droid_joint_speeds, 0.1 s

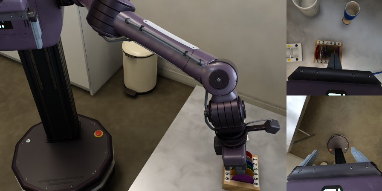R joints 148 1 -102 87 -84 58 173, 372 62 318, 0 0 -100, 0 -100 0, 110. L joints 104 10 119 51 50 31 87, 611 585 61, 12 32 -94, 94 -34 0, 0. Torso joints 665. Camera 1004 284 735, -71 10 -70, 13 99 0

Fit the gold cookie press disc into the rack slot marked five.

[0.00, 0.00, 0.00, 0.00, 0.00, 0.00, 0.00, 0.00, -0.06, 0.03, 0.03, -0.07, -0.03, 0.00, 0.02, 1.00, 0.000]
